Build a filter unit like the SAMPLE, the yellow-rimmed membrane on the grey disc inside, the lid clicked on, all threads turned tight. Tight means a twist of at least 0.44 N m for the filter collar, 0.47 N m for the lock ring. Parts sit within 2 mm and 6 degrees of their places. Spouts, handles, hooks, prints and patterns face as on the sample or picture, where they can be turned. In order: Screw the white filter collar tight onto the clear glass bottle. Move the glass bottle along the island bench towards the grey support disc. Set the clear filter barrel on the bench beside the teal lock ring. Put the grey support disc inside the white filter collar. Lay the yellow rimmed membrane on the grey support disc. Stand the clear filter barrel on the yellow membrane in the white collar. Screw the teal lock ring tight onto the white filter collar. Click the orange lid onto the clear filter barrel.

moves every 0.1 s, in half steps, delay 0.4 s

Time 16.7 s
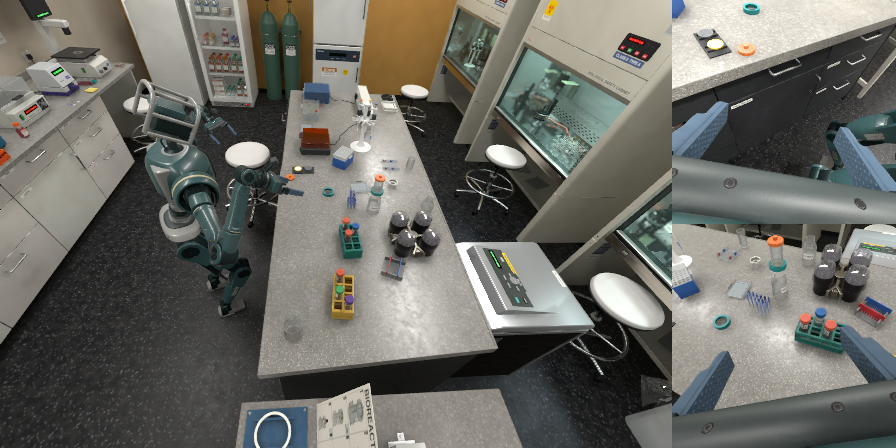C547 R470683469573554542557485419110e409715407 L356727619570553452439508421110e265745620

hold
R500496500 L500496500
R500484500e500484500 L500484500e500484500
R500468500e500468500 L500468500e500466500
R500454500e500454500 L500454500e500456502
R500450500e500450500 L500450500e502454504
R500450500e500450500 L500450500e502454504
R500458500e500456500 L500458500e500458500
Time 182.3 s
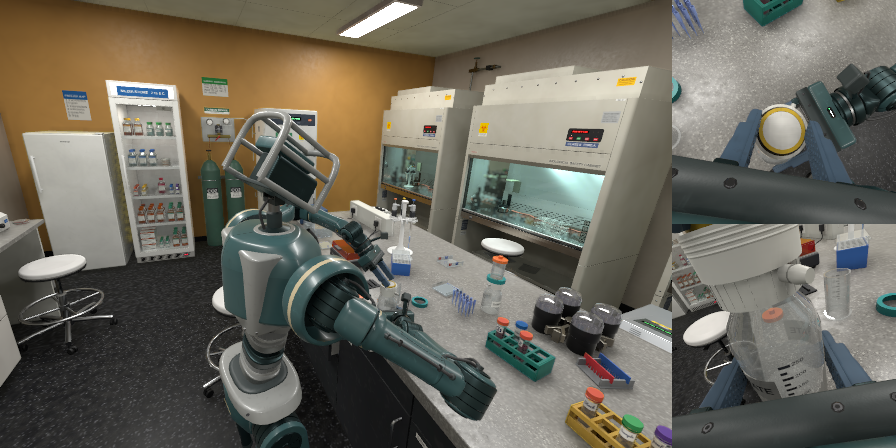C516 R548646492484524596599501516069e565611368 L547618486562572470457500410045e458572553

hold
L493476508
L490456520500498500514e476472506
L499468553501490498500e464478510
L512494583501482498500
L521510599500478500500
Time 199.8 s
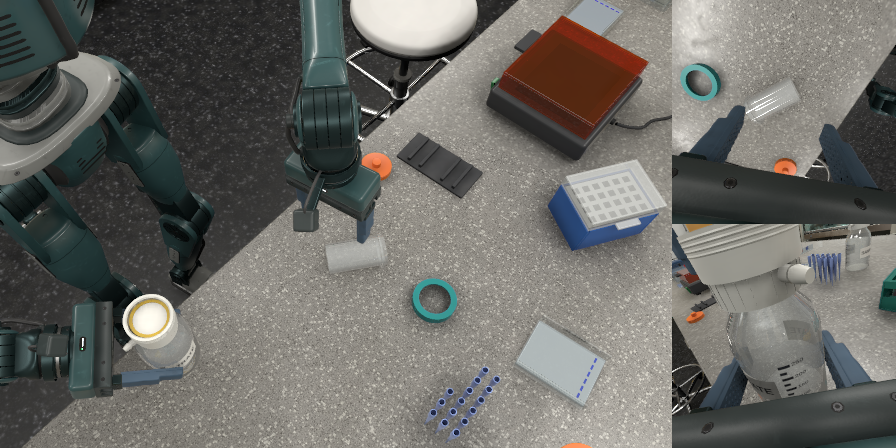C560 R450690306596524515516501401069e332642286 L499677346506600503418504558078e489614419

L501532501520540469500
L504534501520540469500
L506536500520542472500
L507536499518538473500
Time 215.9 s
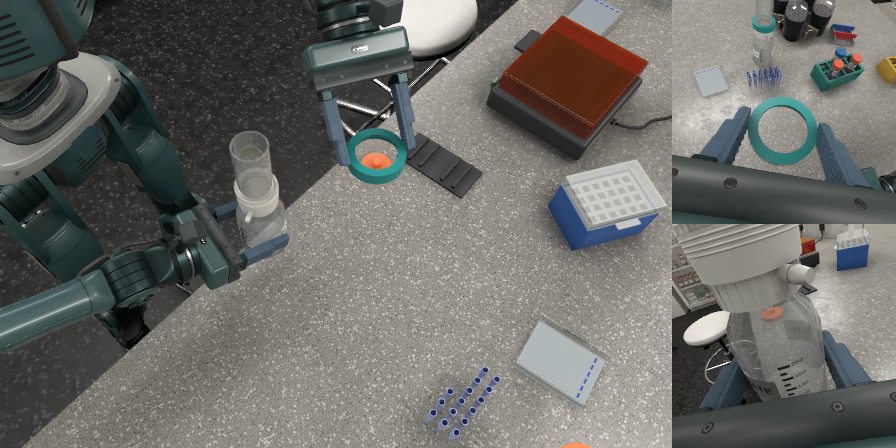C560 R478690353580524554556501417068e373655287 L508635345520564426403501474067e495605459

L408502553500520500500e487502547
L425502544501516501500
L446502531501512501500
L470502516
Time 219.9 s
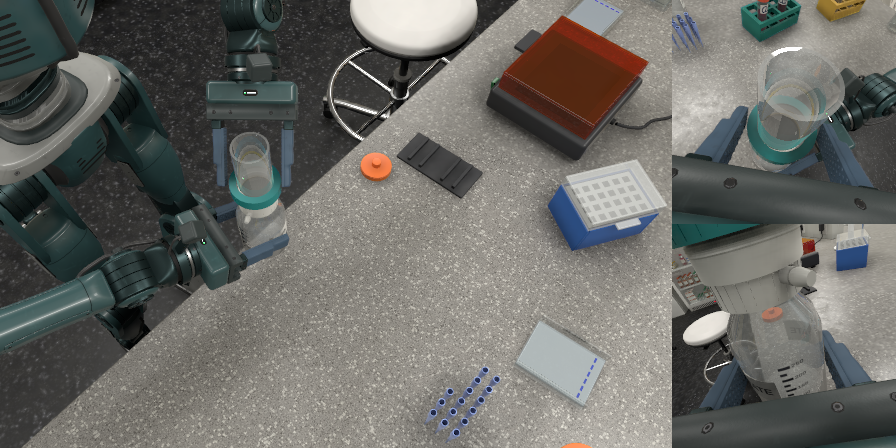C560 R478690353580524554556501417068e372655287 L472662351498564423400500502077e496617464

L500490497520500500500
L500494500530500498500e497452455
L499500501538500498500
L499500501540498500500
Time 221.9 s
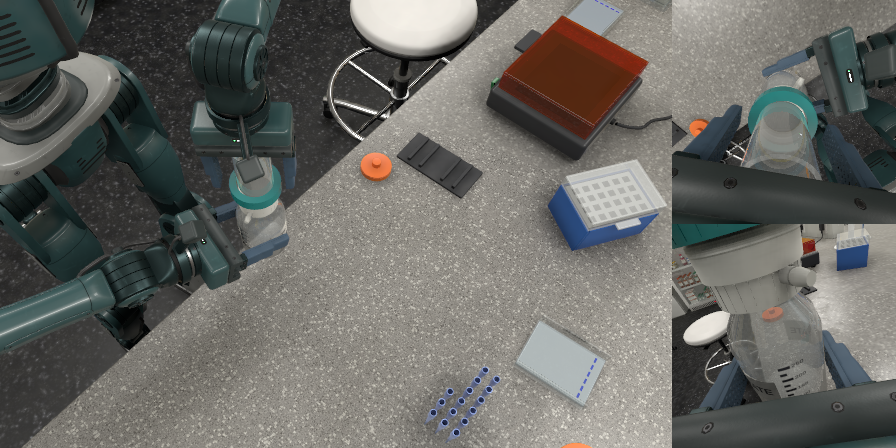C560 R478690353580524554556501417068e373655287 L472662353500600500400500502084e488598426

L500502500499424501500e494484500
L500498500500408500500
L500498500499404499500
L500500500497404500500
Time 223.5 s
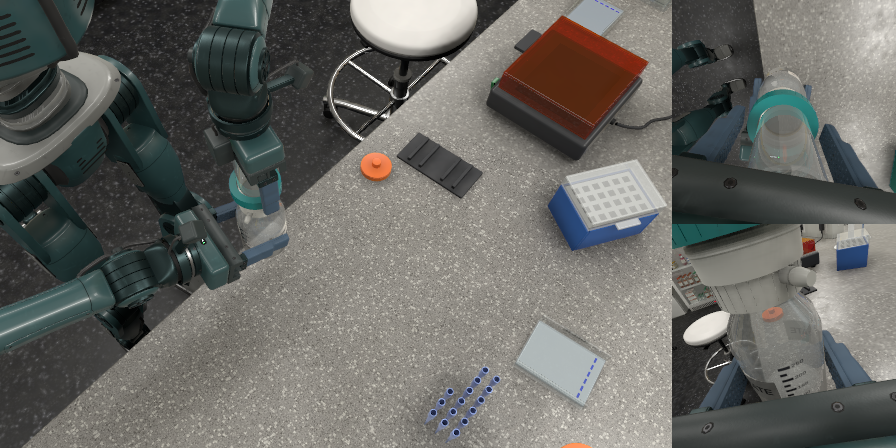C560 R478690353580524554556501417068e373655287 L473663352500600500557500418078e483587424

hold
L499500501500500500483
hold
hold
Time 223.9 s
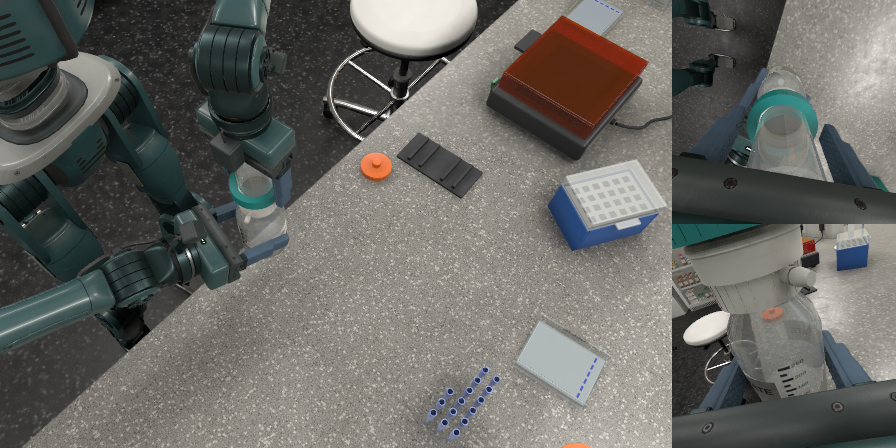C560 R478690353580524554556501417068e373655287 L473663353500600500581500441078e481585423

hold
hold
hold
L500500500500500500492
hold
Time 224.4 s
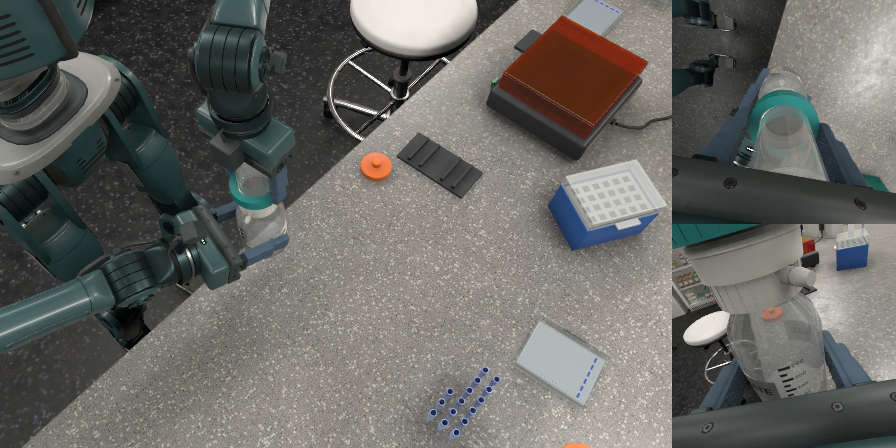C560 R478690353580525554556501417068e373655287 L473663353500600500581500441066e481585423

L500500500500526500500
L499500499500568500500
L500500500500596500500
L500500500501606499500
L500502500501608499500
L500502500501608499500
L500502500501608499500
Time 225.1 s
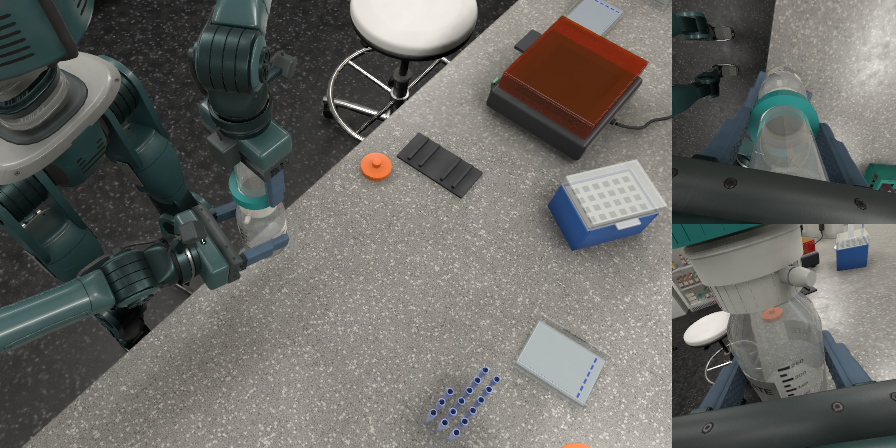C560 R478690353580524554556501417068e373655287 L473663353500600500565501424066e482586424

L501502501501608499500
L501502501501608499500
L501502501501608496500e504512499
L501502501501608496500
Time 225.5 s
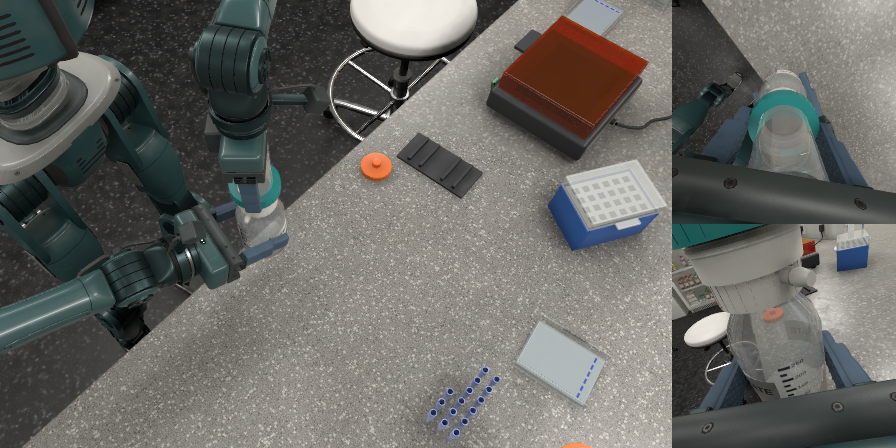C560 R478690353581524554556501417068e373655287 L473663352499600500490500401066e486592425

L501502501501608496500
L501502501501608496500
L503502500501608496500
L503502500501608496500
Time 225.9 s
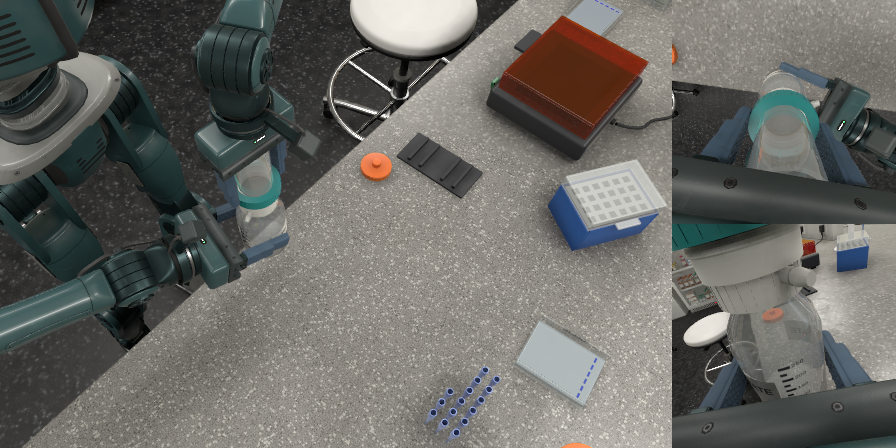C560 R478690354581524554556501417068e373655287 L473663352498600500421498439066e488596426

L503502500500608494500
L501502501500608494500e501504501
L501502501499608496500
L503500500499608496500
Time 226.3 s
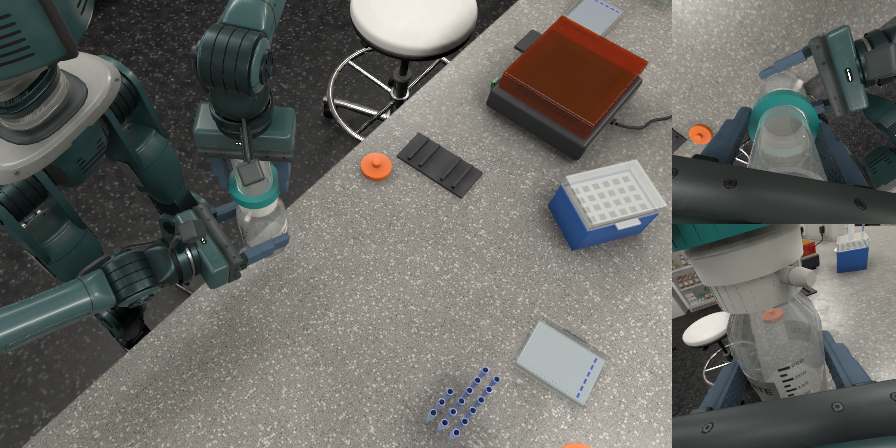C560 R478690353581524554556500417068e373655287 L473663353498600500401498516066e489600426

L503500500499608496500
L500502500500608497500
L500502500499610499500
L500500500499608499500
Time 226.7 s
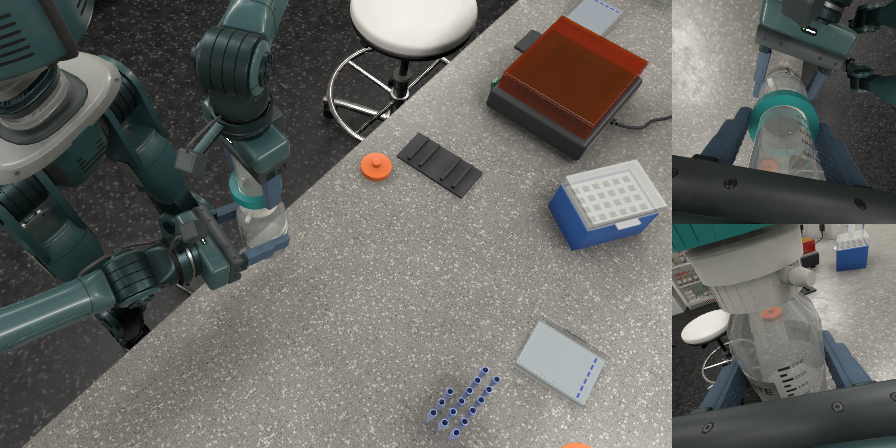C560 R478690353580525554556499417068e373655287 L473663353498600501444499583066e490603425

L500500500499608499500
L500500500500608500500
L500500500500608500500e501504501
L500502500500608500500
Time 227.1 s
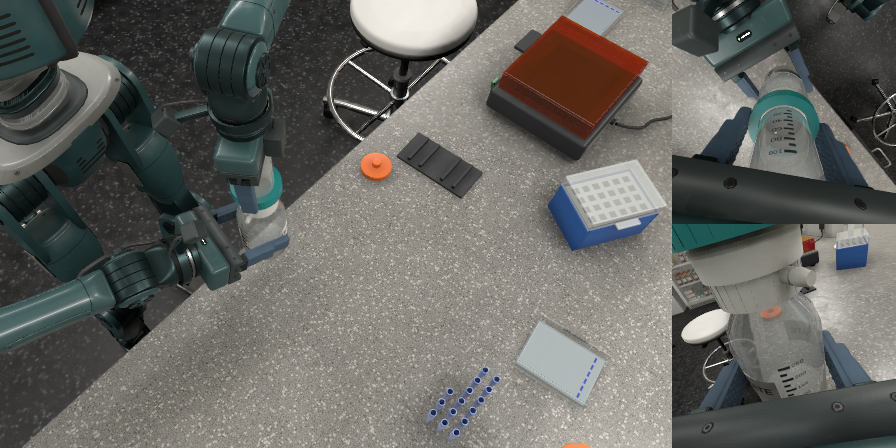C560 R478691353580525554556500417068e373655287 L473664353500600501522499598066e490606425

L499502501500608500500
L500502500500584500500
L500500500500540500500
hold
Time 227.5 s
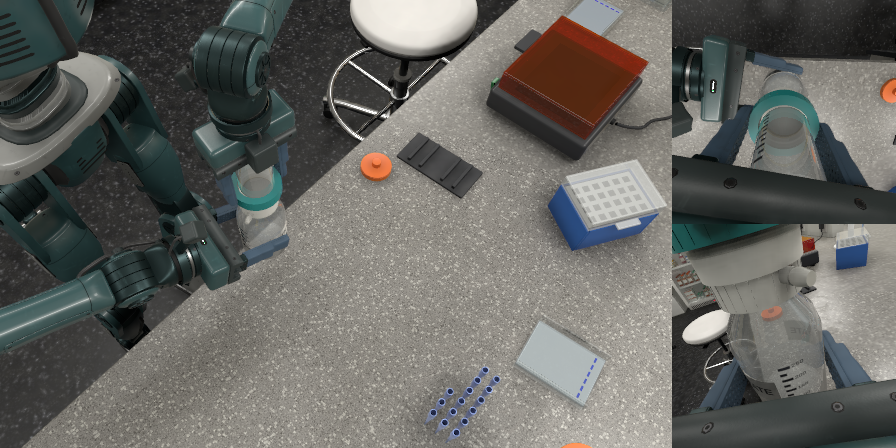C560 R478691353580525554556500417068e373655287 L473664353500600500586500551066e491608425

hold
L499502501500500500512
hold
hold
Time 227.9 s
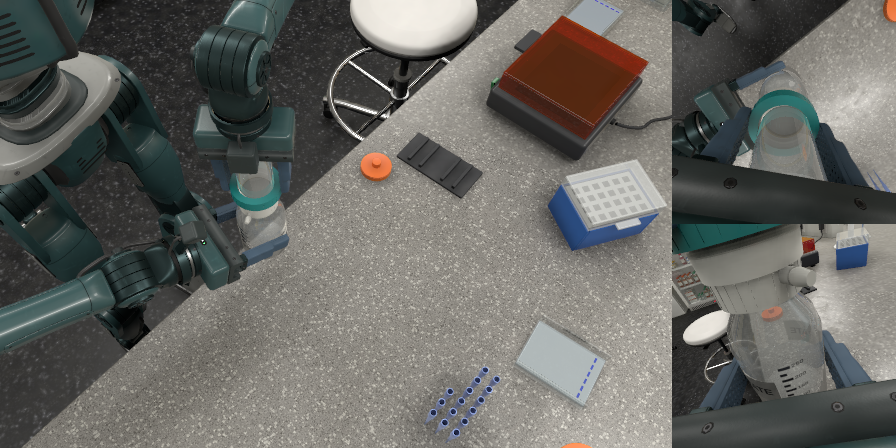C560 R478690353580525554556501417068e373655287 L473664353500600500600500495066e491610426

hold
hold
hold
L500500500500492500500
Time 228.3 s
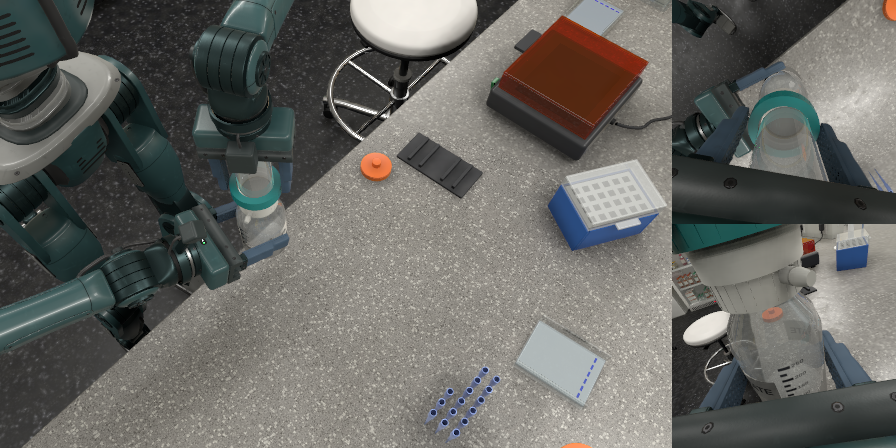C560 R478690353580524554556501417068e373655287 L473664353500600500600500495075e491610426

L500500500500456500500
L500500500500416500500
L500500500500396500500
L500500500500392500500e497484500
L499498499499392499500
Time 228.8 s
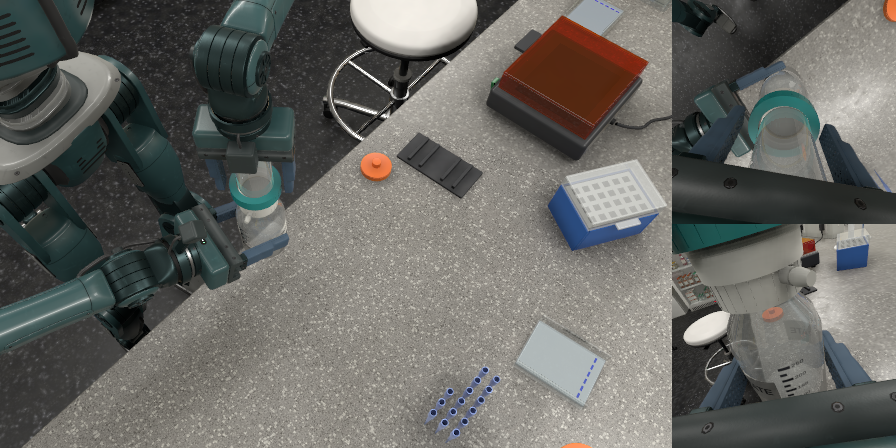C560 R478690353580524554556501417068e373654287 L473664353500600500600500497078e491610426

L499498499499392499500
L500500500499394501500
L500500500499392501500
L500500500497392500500
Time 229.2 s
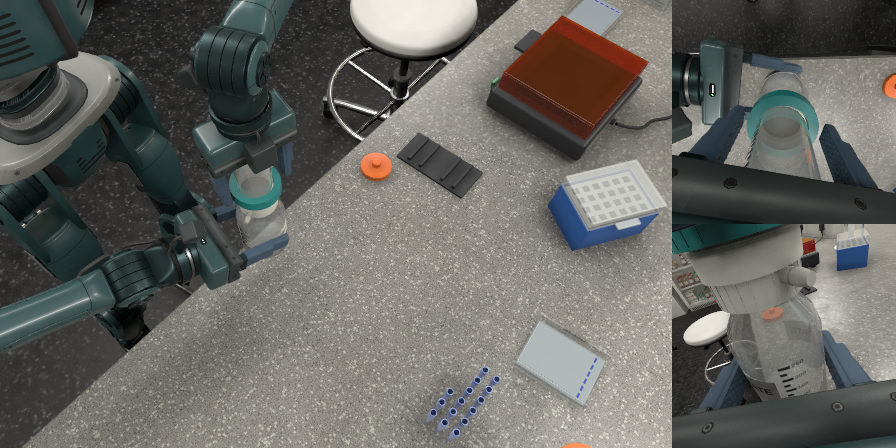C560 R478690353580524554556501417068e373654287 L473664353500600500578500563078e491608426

L500498500499394499500e496482501
L500498500500394500500
L500498500499392501500
L500500500497392500500
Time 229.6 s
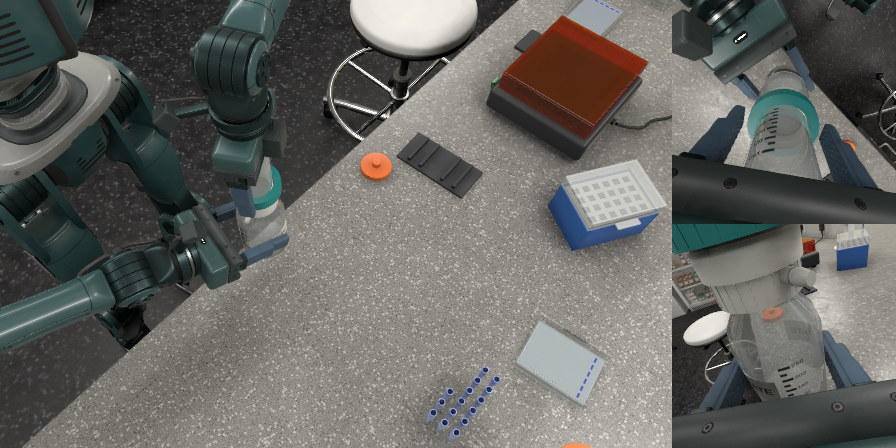C560 R478690353580524554556501417068e373654287 L473664353500600500508500600078e490606426

L500500500499392499500
L500500500500394500500e493480496
L500498500499392501500
L500498500497392500500
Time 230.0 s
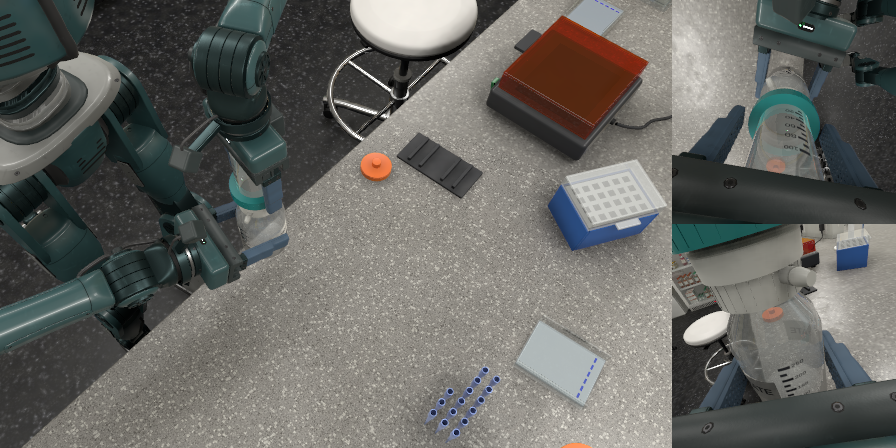C560 R478690353580524554556501417068e373655287 L473663353500600500433500574078e489603426

L499500501497392500500
L500500500500392500500
L500498500499394501500
L500498500499392501500e490476499
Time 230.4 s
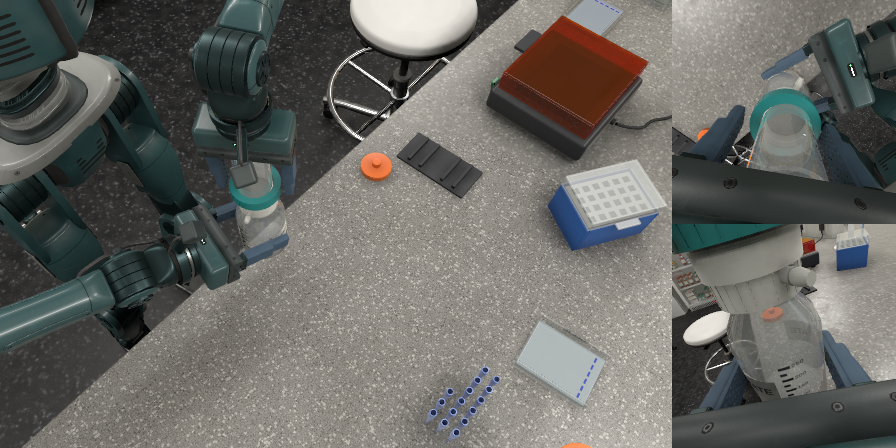C560 R478690353580524554556501417068e373655287 L473663352500600500400500503078e488599425

L500498500500394500500
L499500499500394500500
L500500500497392500500
L500498500497392500500
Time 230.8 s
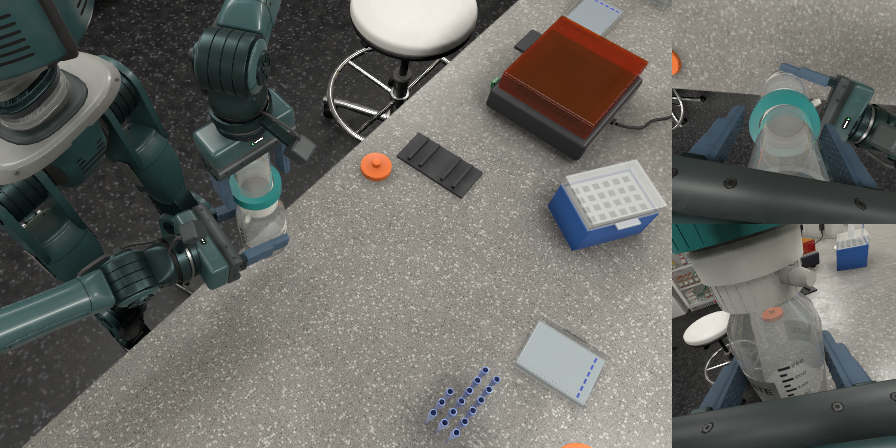C560 R478690353580524554556501417068e373655287 L473663353500600500429500429078e487596425

L499498501499392501500
L500500500500392500500
L500500500500400500500e484474493
L500498500499438501500
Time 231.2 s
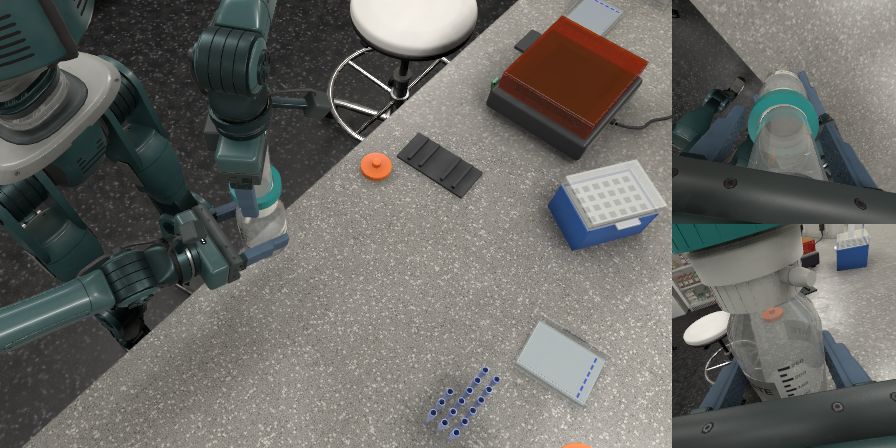C560 R478690353580524554556501417068e373655287 L473663352500600500502500400078e485591425

hold
L501500501500498500500
L500500500
L500500500500500500483
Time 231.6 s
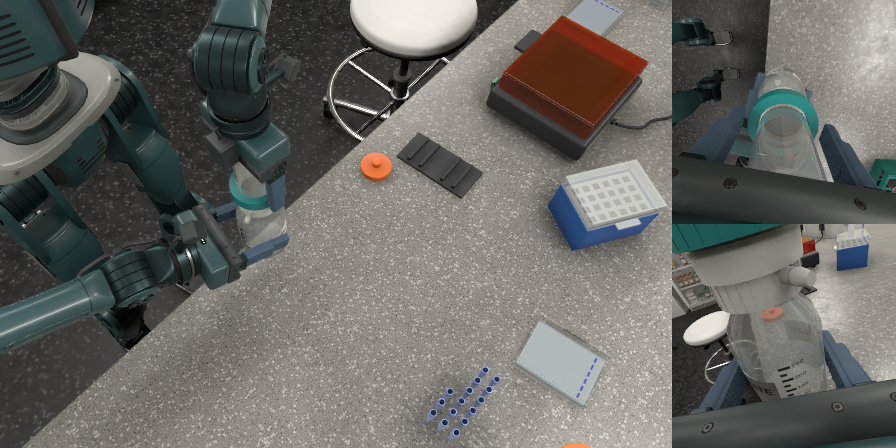C560 R478690353580524554556501417068e373655287 L473663353500600500573500432078e482586424

hold
hold
hold
hold
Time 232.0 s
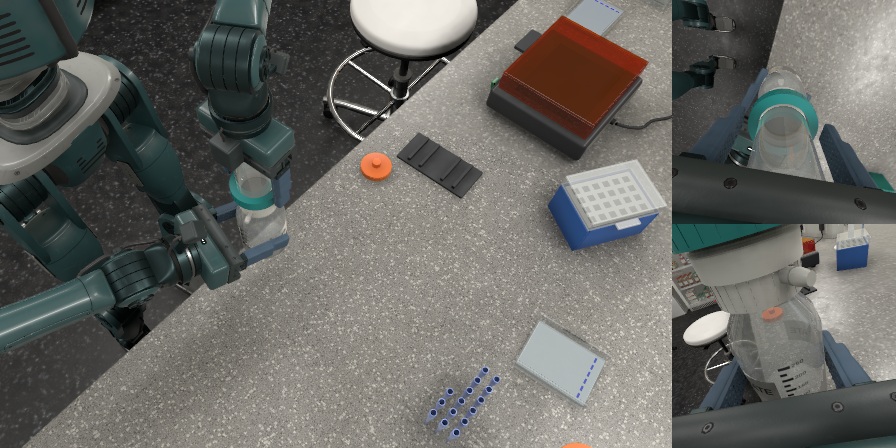C560 R478690353580524554556501417068e373654287 L473663353500600500579500439078e482585424

hold
L500500500500500500490
hold
L500500500501524499500
L500500500501568499500
L500500500501598499500
L500502500501606499500
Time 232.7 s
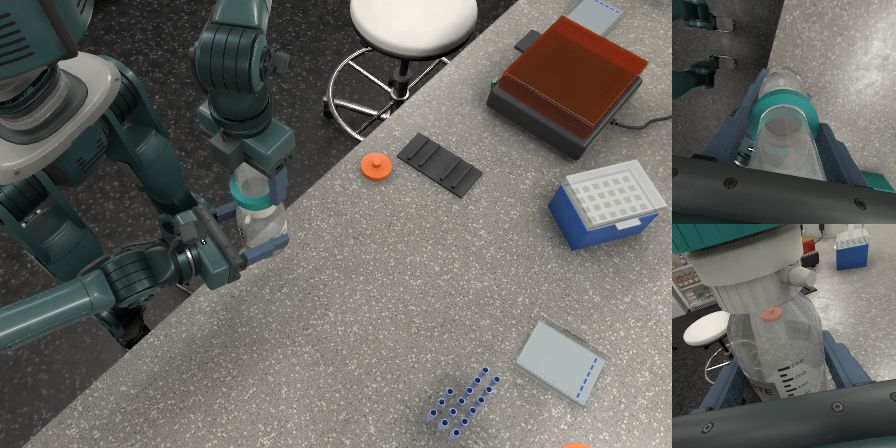C560 R478690353580525554556501417068e373654287 L473663353499600500579500439067e482585424

L500502500501608499500
L500502500501608499500
R500498500499500499500 L499502501501608499500
L499502501501608499500
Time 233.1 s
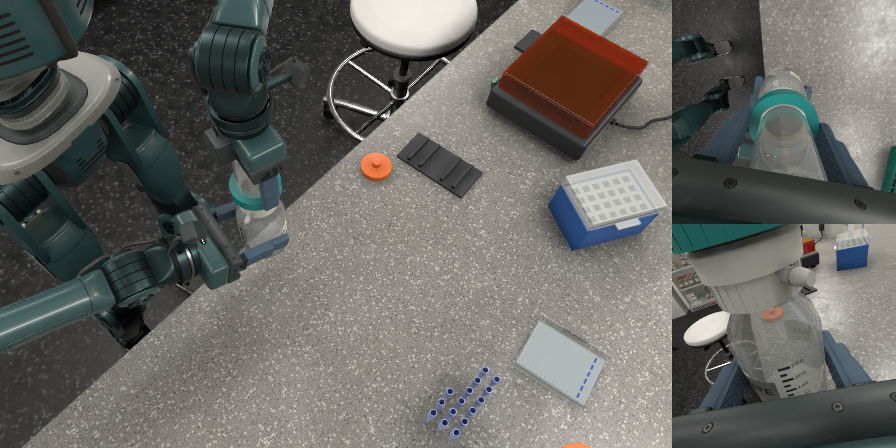C560 R478690353580524554556501417068e373654287 L473663353500600500546500411067e484588424

L500502500503608500500
L501502501504608499500
L501502501503606497500
L501502501503606497500e501510499
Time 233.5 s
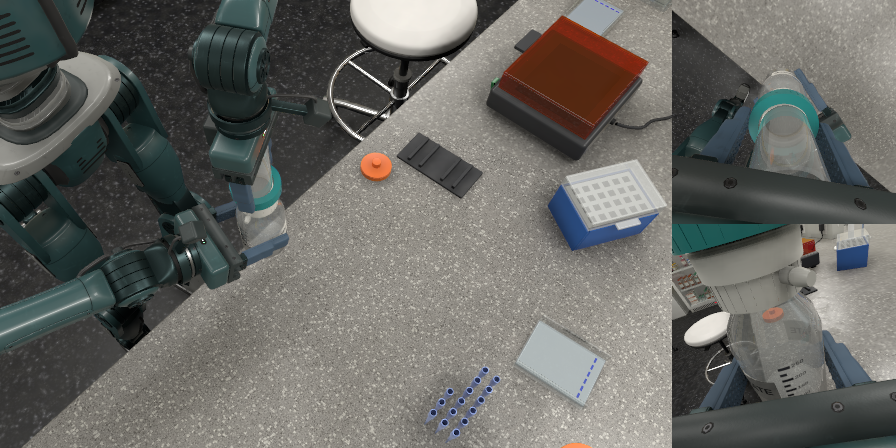C560 R478690354581524554556501417068e373655287 L473663353500600499458499409067e487595425

L501504501501608496500
L503504500501608496500
L503502500501608496500
L503502500500608494500
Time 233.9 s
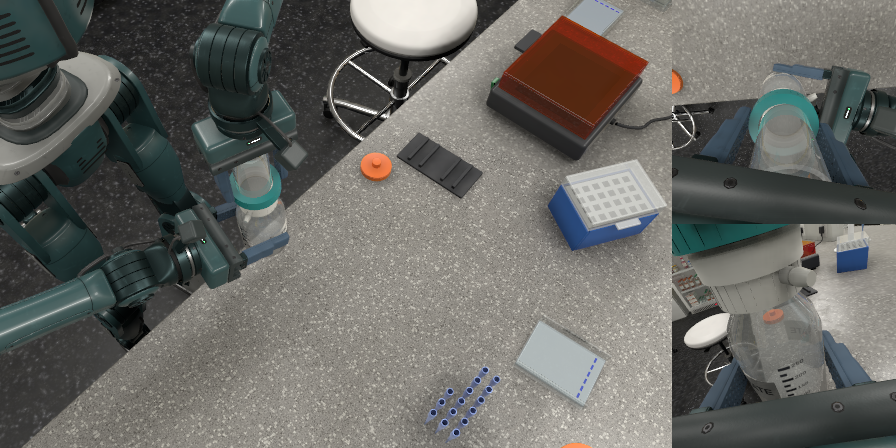C560 R478690354581523554556501417068e373655287 L473663352499600499409499459067e488598426

L503502500500608494500
L503502500500608494500
L501502499499608496500e501504501
L501502499497608497500
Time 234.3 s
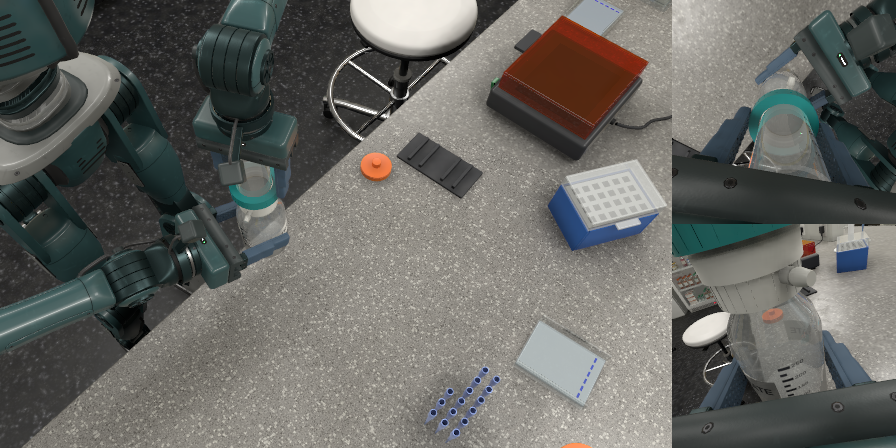C560 R478690354581524554556500417068e372656287 L473663353498600500408498539067e489602426

L501500499497608497500
L501500499499608499500
L500500500499608499500
L500500500499608499500
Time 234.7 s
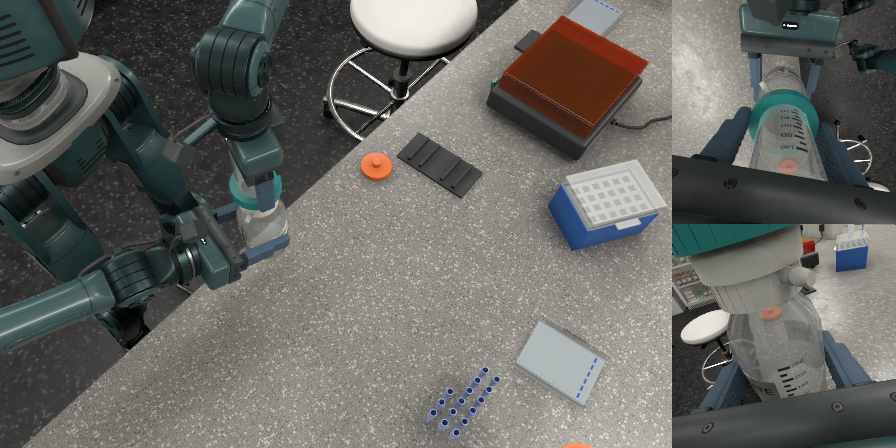C560 R478691353581525554556499417068e372656287 L473664353499600501465498594067e490604425

L500500500499608501500
L500500500499608501500
L500502500500608500500
L499502501501608501500e501504501
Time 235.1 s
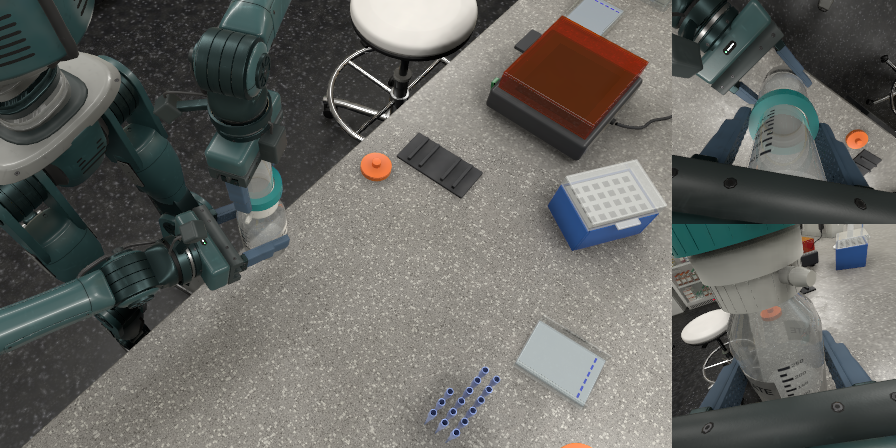C560 R478691353580525554556500417068e372656287 L473664353500600501544499590067e490607425

L500502500501582501500
L500500500500542500500
hold
hold
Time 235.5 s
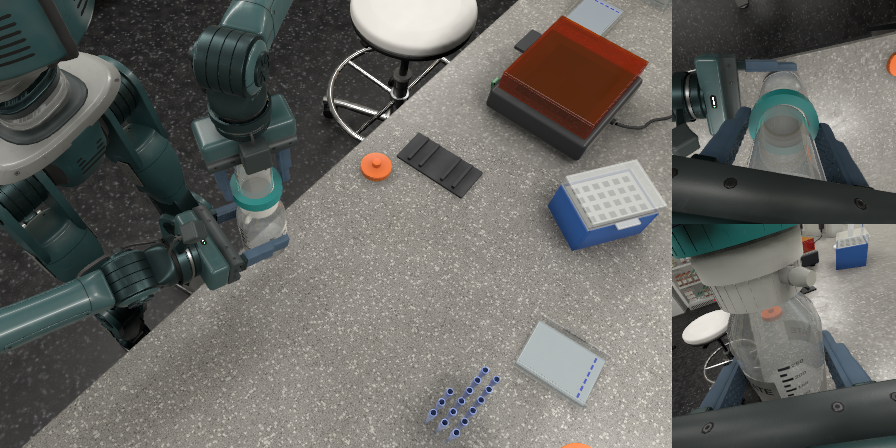C560 R478691353580525554556500417068e372656287 L473664353501600500596500529067e491609425

L499502501501498501511
hold
L499502499500500500500
hold
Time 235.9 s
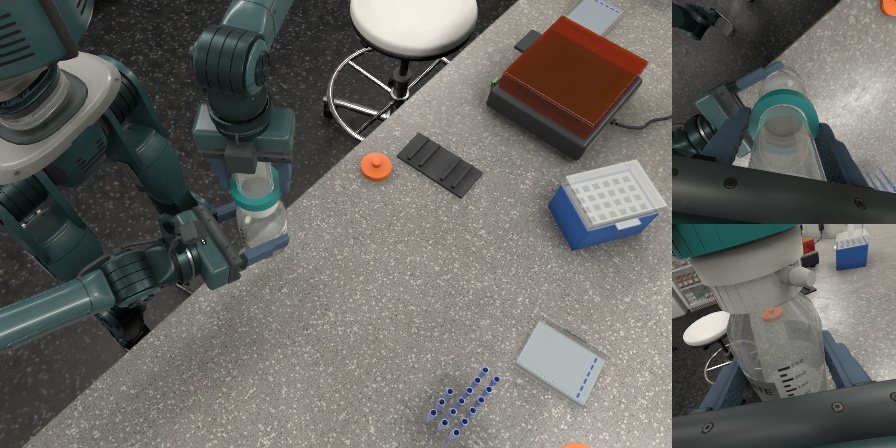C560 R478690353581524554556501417068e372655287 L473663353500600500600500491067e491609426

hold
L500498500
L500496500500492500500
L500496500500454500500
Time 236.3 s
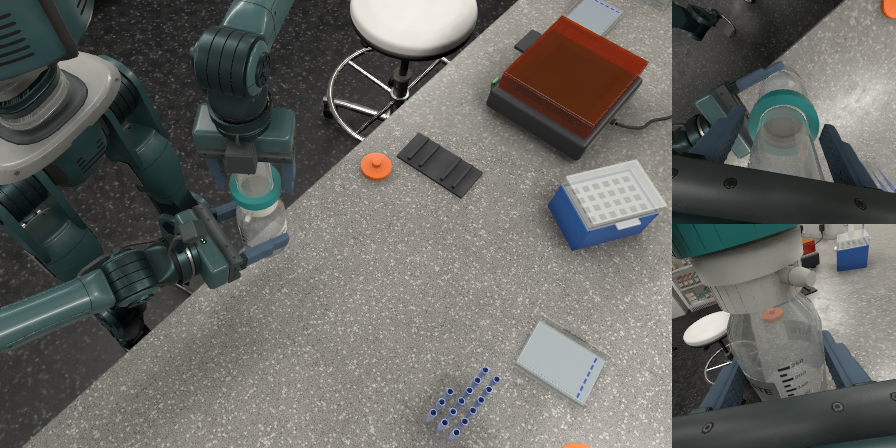C560 R478690353581524554556501417068e372655287 L473664353500600500600500492078e491609425

L500498500499414501500
L500498500497394500500
L499498501499390499500
L499500501500390500500e497486500
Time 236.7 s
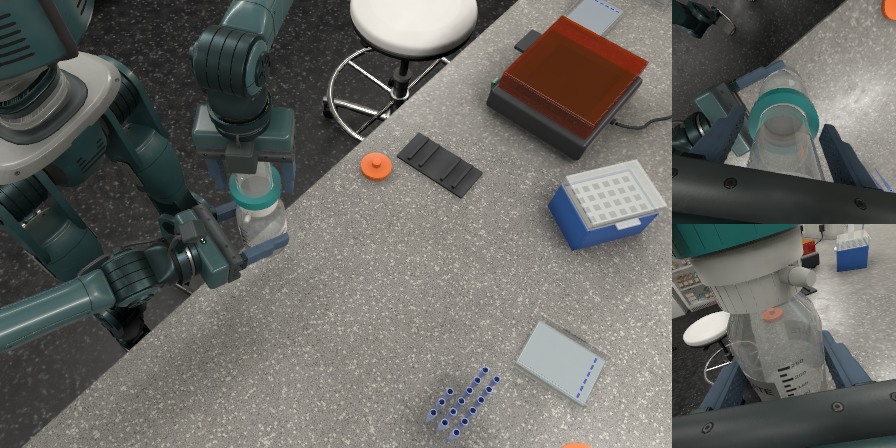C560 R478690353581524554556500417068e372655287 L473663352500600500600500498078e491609425

L500500500499398501500
L500500500499436501500
L500500500500478500500
hold
